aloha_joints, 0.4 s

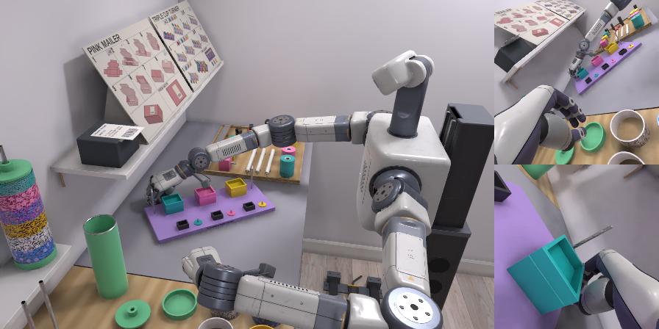R joints 78 12 -93 43 98 -17 -35, 819 -36 20, 48 6 -88, 55 76 35, 2, tips 14 37 124, 22 53 124, 6 56 125, -10 40 66, -21 39 60. L joints 37 87 -31 90 138 -68 -66, 491 422 172, 17 -29 -94, -47 82 -34, 5, tips 15 -37 124, 24 -57 125, 6 -56 126, -10 -40 66, -22 -39 60. Torso joints 579. Base. Camera 288 1061 861, 15 -85 -50, -98 -19 1
[0.650, 1.516, -0.543, 1.574, 2.405, -1.179, -1.154, 0.05, 0.015, -0.037, 0.124, 0.024, -0.057, 0.125, 0.006, -0.056, 0.126, -0.010, -0.040, 0.066, -0.022, -0.039, 0.060, 1.368, 0.216, -1.631, 0.748, 1.707, -0.303, -0.608, 0.02, 0.014, 0.037, 0.124, 0.022, 0.053, 0.124, 0.006, 0.056, 0.125, -0.010, 0.040, 0.066, -0.021, 0.039, 0.060, 0.579, 0.000, 0.000, 0.000]

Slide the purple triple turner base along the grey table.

[0.643, 1.525, -0.545, 1.572, 2.420, -1.177, -1.167, 0.05, 0.015, -0.037, 0.124, 0.024, -0.057, 0.125, 0.006, -0.056, 0.125, -0.010, -0.041, 0.066, -0.021, -0.039, 0.060, 1.333, 0.172, -1.550, 0.812, 1.745, -0.372, -0.762, 0.06, 0.014, 0.037, 0.124, 0.025, 0.059, 0.126, 0.006, 0.056, 0.125, -0.010, 0.039, 0.066, -0.021, 0.039, 0.059, 0.579, 0.000, 0.000, 0.001]
